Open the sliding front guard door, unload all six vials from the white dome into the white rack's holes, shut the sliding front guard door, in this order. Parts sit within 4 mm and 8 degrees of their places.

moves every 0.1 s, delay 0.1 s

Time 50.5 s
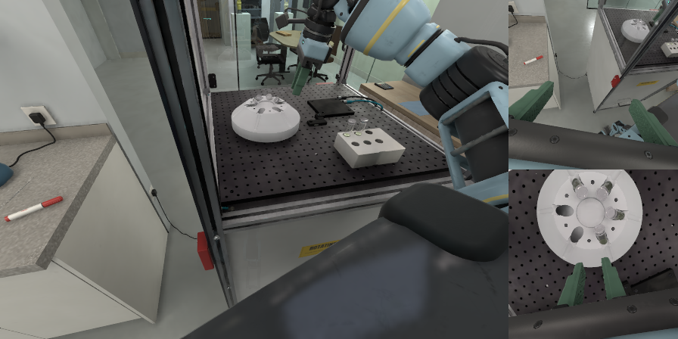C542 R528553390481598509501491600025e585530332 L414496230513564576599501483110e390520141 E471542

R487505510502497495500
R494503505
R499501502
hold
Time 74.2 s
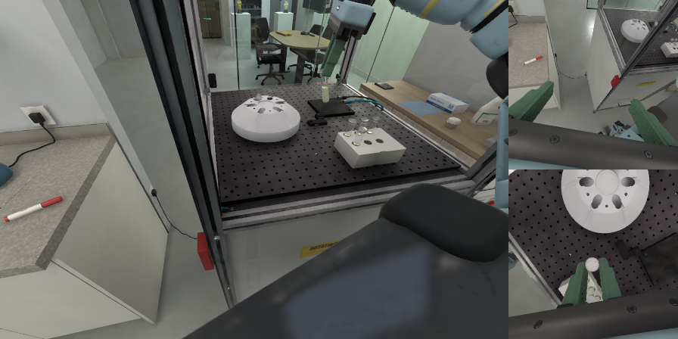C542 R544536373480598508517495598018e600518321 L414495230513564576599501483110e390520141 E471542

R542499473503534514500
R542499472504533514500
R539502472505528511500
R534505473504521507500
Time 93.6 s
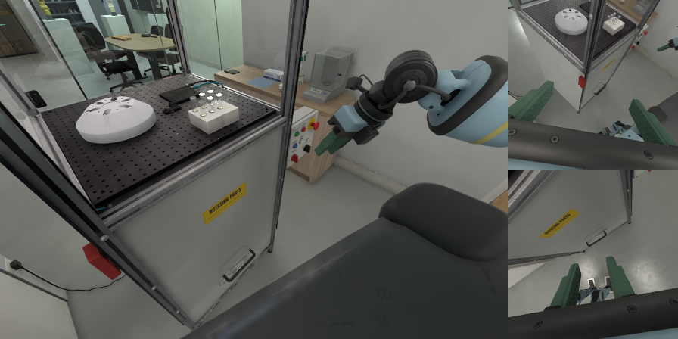C542 R542579351459589521585528544038e629546299 L414496230513564576599501483110e389520141 E471542

R458559504489511509500
R463561503489511510500e478499526
R467564502489511510500
R472565501489511510500
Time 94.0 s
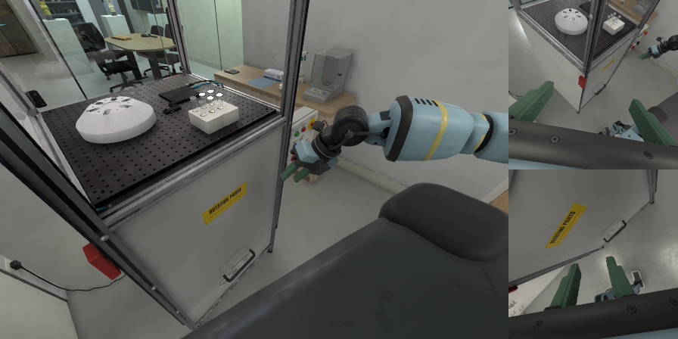C542 R524605353450586513585546524038e620545310 L414496230513564576599501483110e390520141 E471542

R475567499489512509500
R479567499489512509500e472518523
R483567498489511510500e472523520
R485563498490510509500
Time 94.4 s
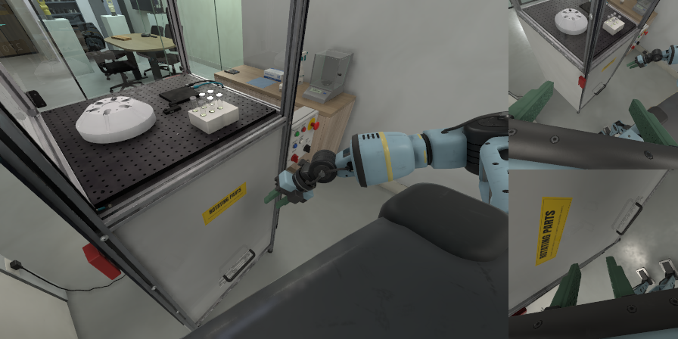C542 R513634353440580508580560501038e609550321 L414496230513564576599501483110e390520141 E471542

R487558499490510508500
R487555499491510508500
R488554499491509507500e483550495
R487555499491509507500e482554489
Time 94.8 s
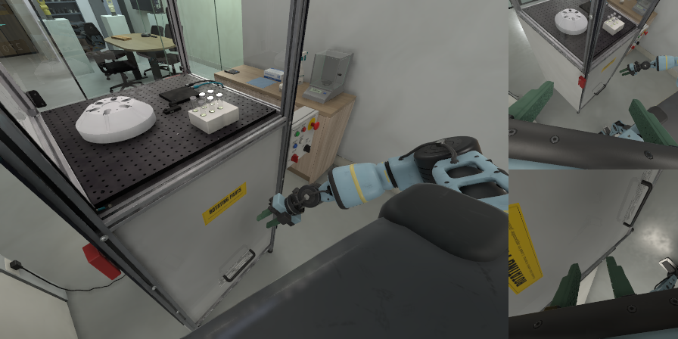C542 R506662352431572504570568478038e597572324 L414496230513564576599501483110e389520141 E471542

R486556500491510508500e480559482
R486559499491510508500
R488553499492509507500
R490546499492508506500
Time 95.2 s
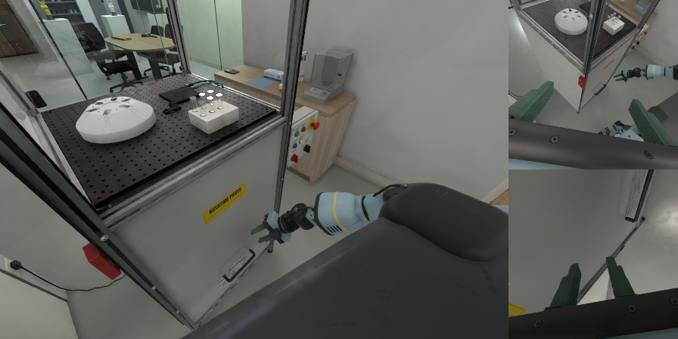C542 R501683352425566504559571461038e590592318 L414496230513564576599501483110e389520141 E471542

R493532500495506505500
R495520499497504503500
R498510500
R499504500500501500500
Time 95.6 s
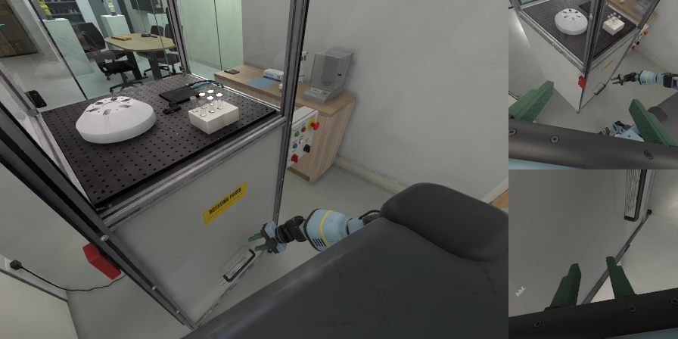C542 R498696351421561505552571452038e579607310 L414496230513564576599501483110e389520141 E471542

R500501501500501500500
hold
hold
R501504498 L499503501
R502510497499500499500e503507502 L498508503499500499500e497507505
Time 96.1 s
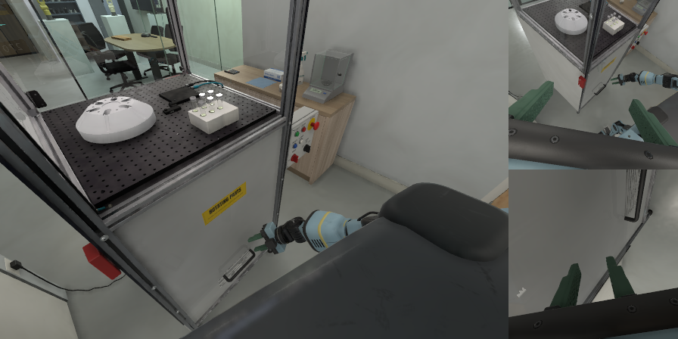C542 R498696352421561506551571451038e578608309 L414496230513564576599501483110e389520141 E471542

R502517496e506514505 L498514504e495514509
R502522496499500499500e509520506 L499519504e493522512
R500520501e508522506 L500521501500500500500e492526511
R500524500e504525504 L500525499e491529511
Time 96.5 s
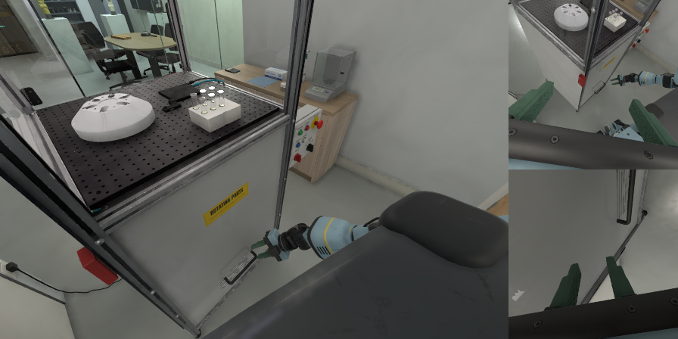C542 R502698344422562505552569450038e583608305 L416496226513565575599500483110e390520139 E471542

R500523500500500501500e503524504 L500524498e492528510
R500520502e505522504 L500520499e495524508
R500520502e505522504 L501521499e496524507
R499518501e505521505 L501520499e498522505
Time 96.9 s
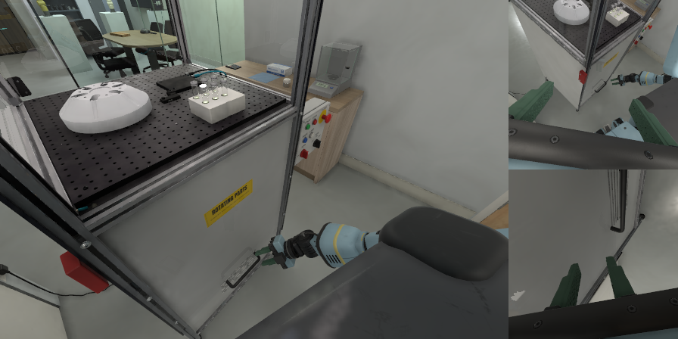C542 R506698338422562505552569450038e588607300 L420496219513565575599499483110e390522137 E471542

R499518501e505520504 L501519499e498521505
R499519501e504521503 L501519499e498522505
R499520501e503522502 L500521499e498523504
R499518502e503520503 L500519499500500501500e499522503
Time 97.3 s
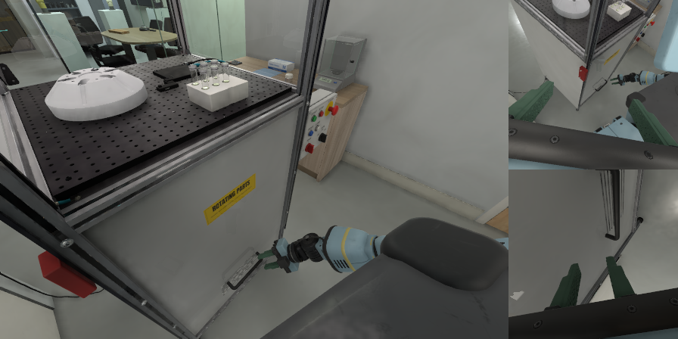C542 R508695333422562505552569450038e592606297 L423493214513565575599499483110e391521135 E471542

R500518502e503519503 L501519499e498521503
R500520501501500500500e502520502 L501521499e498522503
R499519501e501521501 L500521499e497523503
R499518501e501520501 L500520499e497522503
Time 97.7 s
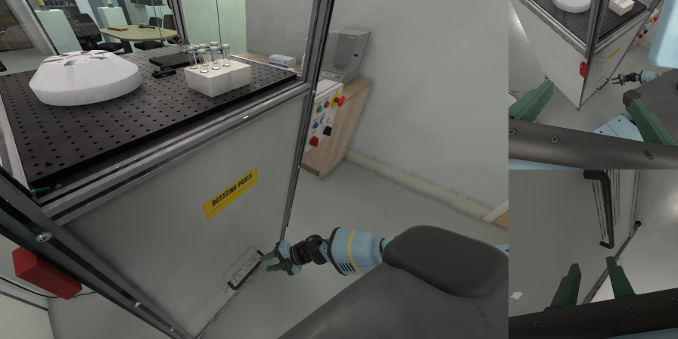C542 R510693331422562505552570451038e595604295 L425492211513565575599500483110e392520133 E471542

R500518501e501519501 L500519500501500500500e498521503
R500519500500500501500e500520501 L501519500e498521503
R499520500e500520501 L501519499e498520503
R499520501e500521500 L500520499e498521503
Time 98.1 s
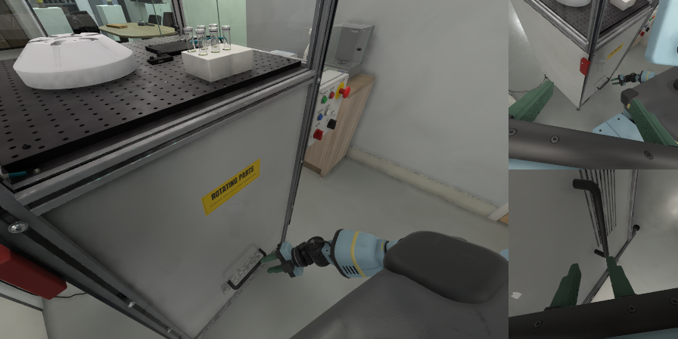C542 R511693328421561505552570451038e597605293 L426491208513564576599500483110e392521132 E471542

R499519501e501520500 L500520499e498521503
R499517500e502518502 L501518500e499519502
R500512501501500500500e504514503 L501514500e501515501
R500507502e503509502 L500508499e501509500
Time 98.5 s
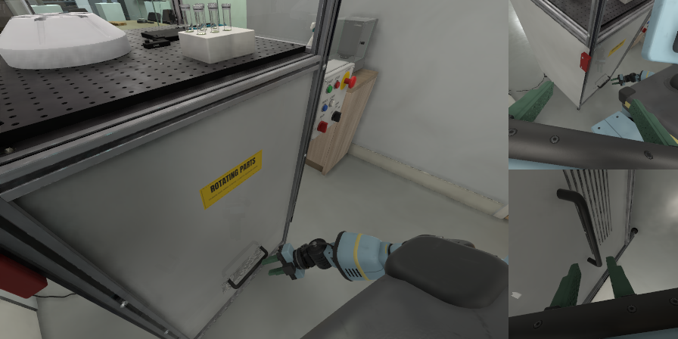C542 R512691327421561505551570451038e598603291 L427491206513564576599500483110e393520131 E471542

hold
L500500499
hold
hold
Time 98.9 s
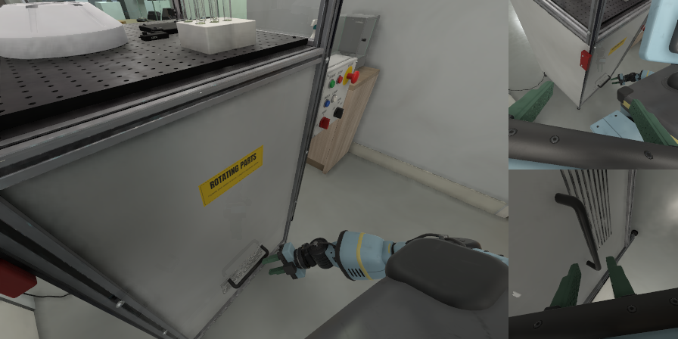C542 R512690327421561506551571451038e600602291 L428489205513564576599500483110e394519130 E471542

hold
hold
Re501504494
Re501508489
R500500500e500509488
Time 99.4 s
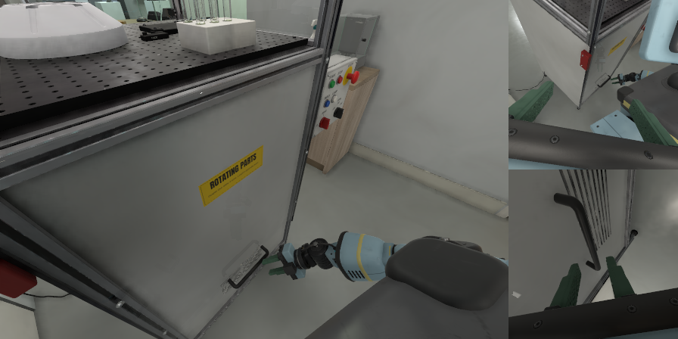C542 R512690326421561506551571451038e600603290 L428489205513564576599500483110e394519130 E471542

Re500509487
R499500500e499510486
Re498511485
Re497511485
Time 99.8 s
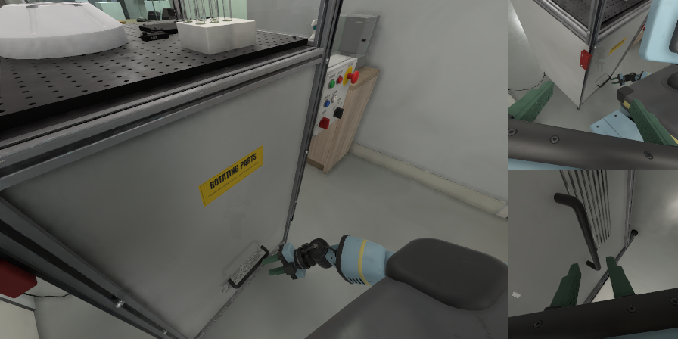C542 R512690327421561506552571451038e600607284 L428489205513564576599500483110e394519131 E471542

Re496511484
Re495511483
Re494511483
hold
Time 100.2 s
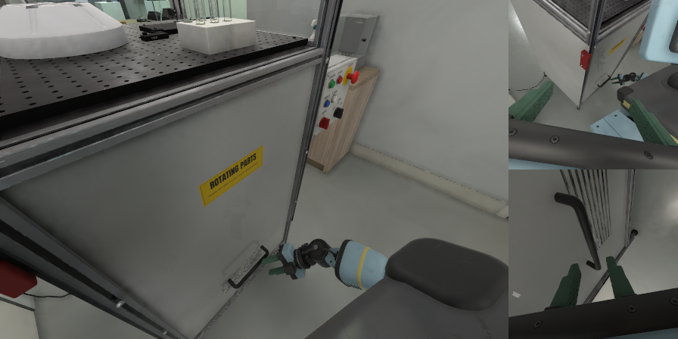C542 R512690327421561506552570451038e598611277 L428490205513564576599500483110e394519131 E471542

hold
hold
R498502501
R494505502
R487511503500500500495
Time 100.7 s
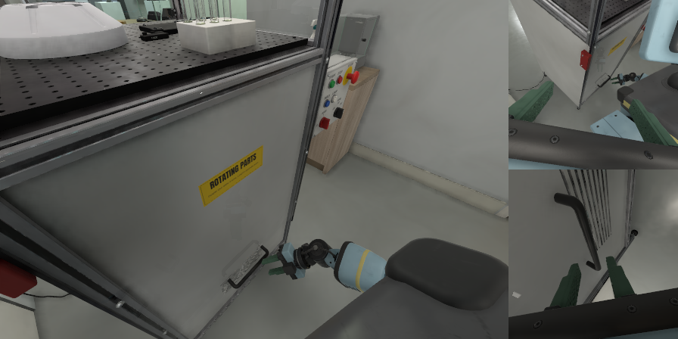C542 R512690327421561506552571451038e597613275 L428490205513564576599500483110e394519131 E471542

R479517505
R477519505
R478517503
R482514502501500500500
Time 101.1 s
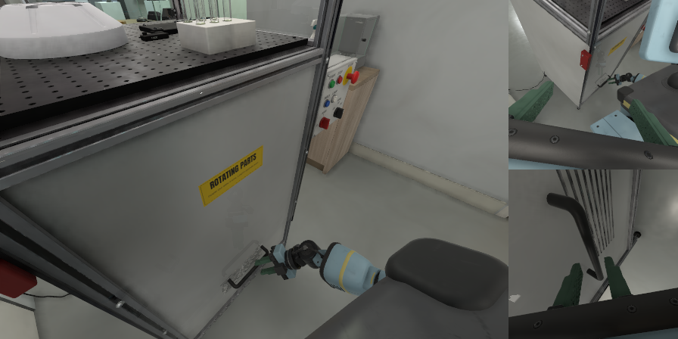C542 R504697329421561506551571451033e585617277 L428490205513564576599500483110e394519130 E471542

R486511502
R492507501500500500467
R497503500
hold
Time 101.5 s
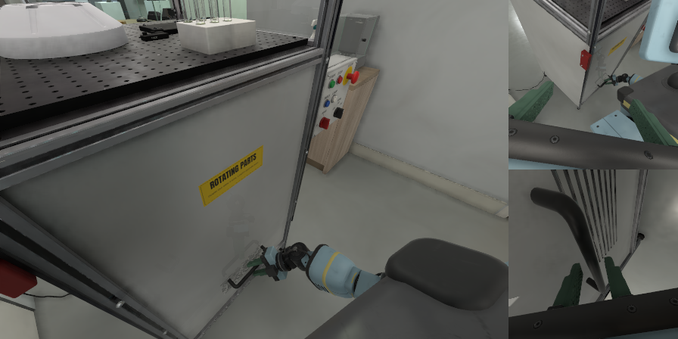C542 R498702329421561506551571452028e576618278 L428490205513564576599500483110e394519131 E471542

hold
hold
hold
R500496501
R500490501
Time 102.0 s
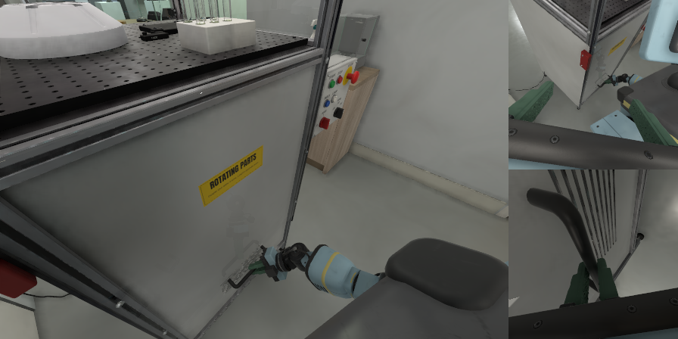C542 R498702329421561506551571451014e575618278 L428490205513564576599500483110e394519130 E471542

R500478501
R500464501
R500453501
R500443501500500501500
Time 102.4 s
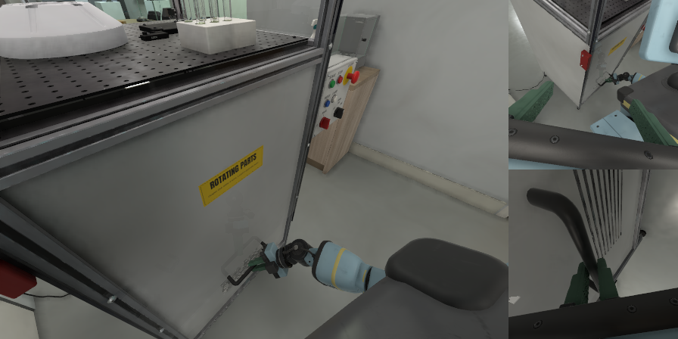C542 R498691329422562506552570451014e584616279 L428489205513564576599500483110e394519130 E471542

R501439501
R501439501500500501500
R501441502
R501441502
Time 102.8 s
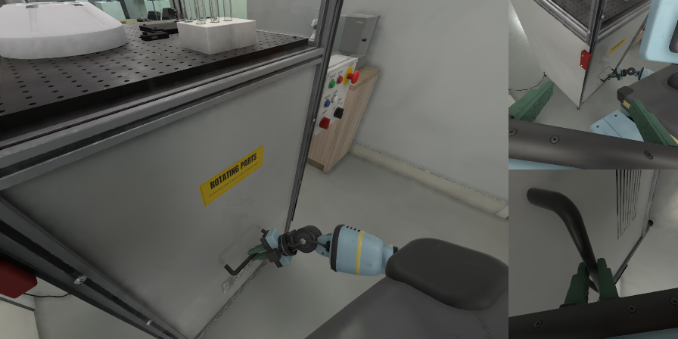C542 R498667329422562507552570451014e600606285 L428490205513564576599500483110e394519130 E471542

R501440502500500501500
R501440502
R501441502500500500500
R501440501
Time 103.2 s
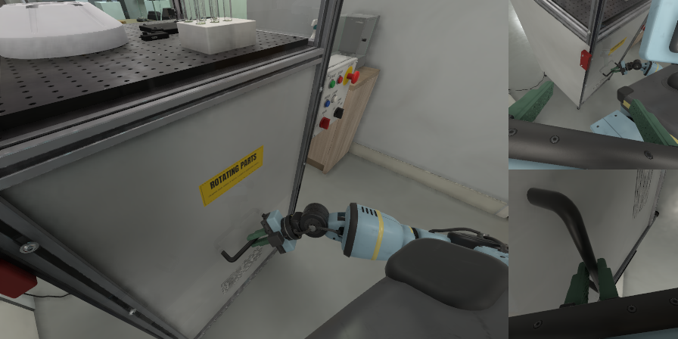C542 R498643328422563507552570451014e608597290 L428490205513564576599500483110e394519130 E471542

R501440501
R501441501501500501500
R501441501
R500441501501500500500
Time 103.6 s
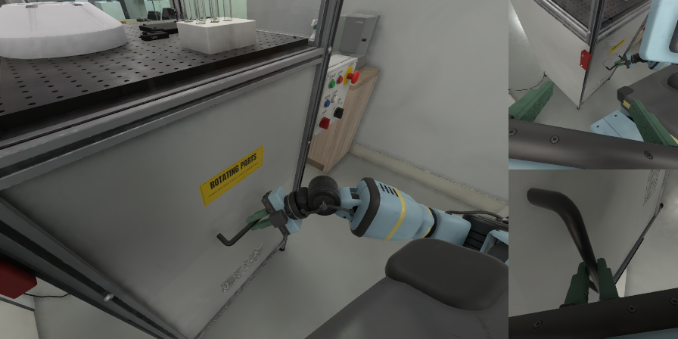C542 R498618328423563507552569451014e612589295 L428490205513564576599500483110e394519130 E471542

R500440501
R500441501
R500441501
R500440501501501501500
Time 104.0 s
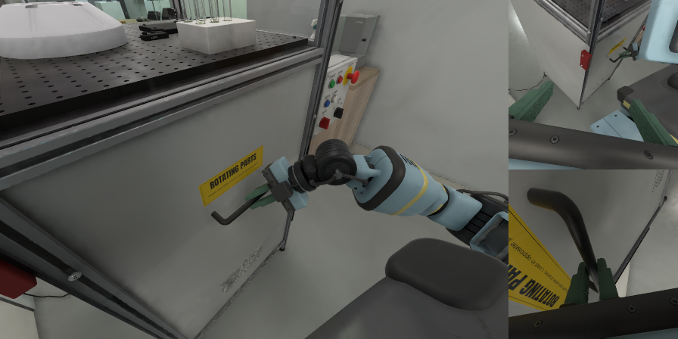C542 R498594328423564507553569450014e611582301 L428490205513564576599500483110e394519130 E471542

R500440501
R500441500
R499440500501500501500
R499441500
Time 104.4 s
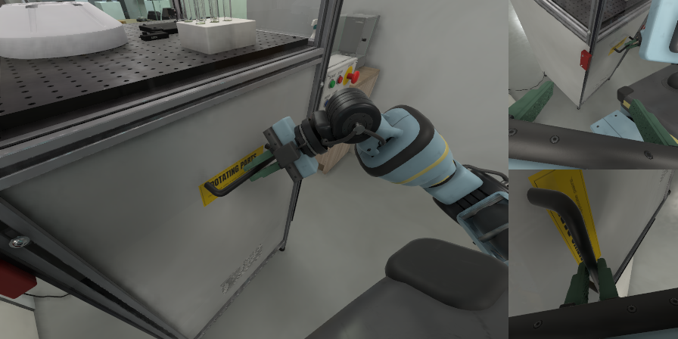C542 R498570327424564507553569450014e606575309 L428490205513564576599500483110e394519130 E471542

R499445500500500500500
R499454500
R499466500
R499478500
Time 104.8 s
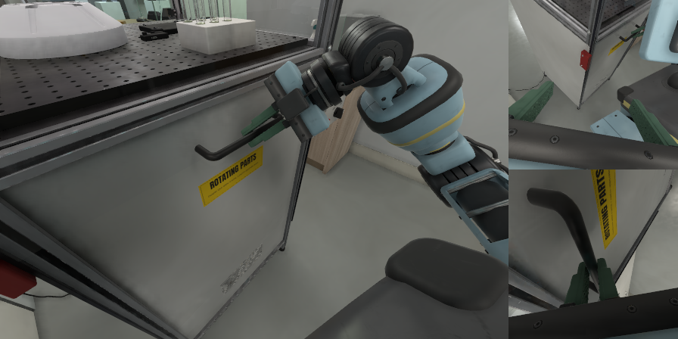C542 R498549327424565506554568450014e597566317 L428490205513564576599500483110e394519130 E471542

R499487500
R499491500
R499493500
R499493500
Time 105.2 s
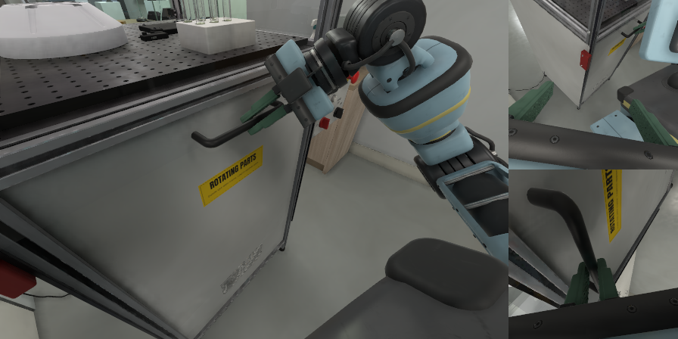C542 R498544327424565506554568450014e594563319 L428490205513564576599500483110e393519130 E471542

R499493500
R499494500
R499493500
R499492500
hold
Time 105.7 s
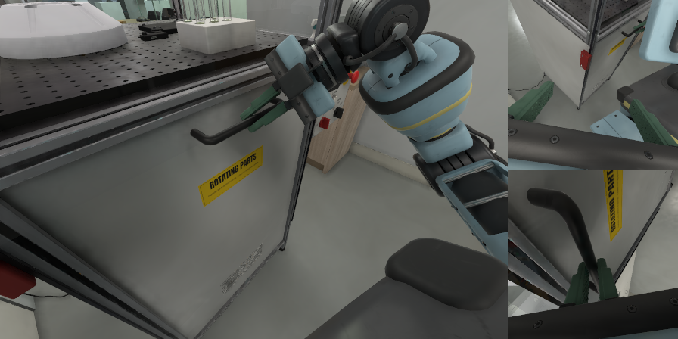C542 R498543327424565506554567450014e594562319 L428489205513564576599500483110e393519130 E471542

R499491500
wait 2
R499498500501500501518
R499503499
R499505499
R500504501
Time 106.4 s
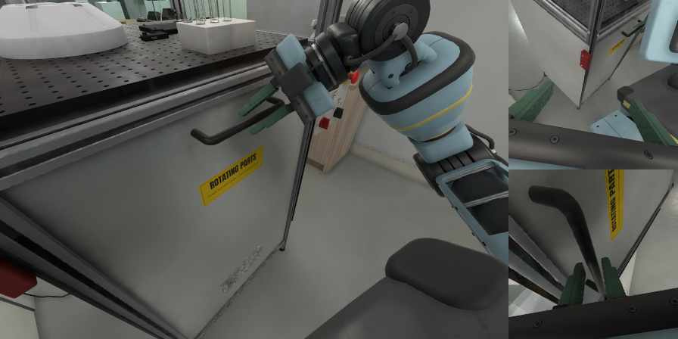C542 R498543327424565507554568450032e594562320 L428490205513564576599500483110e394519131 E471542

R504498501
R510493499500500500503
R519486497
R528482495500500500522
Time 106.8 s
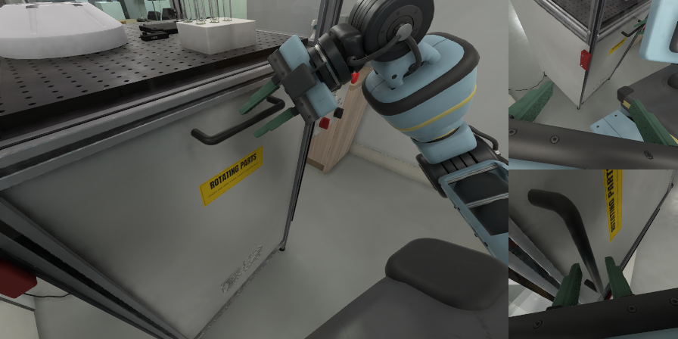C542 R500542327424565507554568450035e596562319 L428490205513564576599500483110e394519131 E471542

R538483490
R543488484500500500525
R542492482
R536494484499500500509
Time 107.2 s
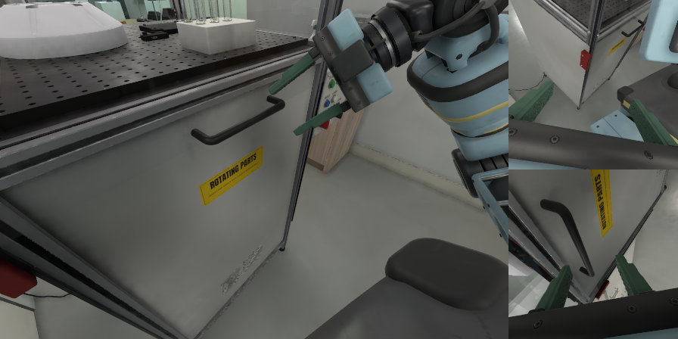C542 R515535322424564507553569450071e609557313 L428490205513564576599500483110e394519131 E471542

R526496489
R515498493
R507500497
hold
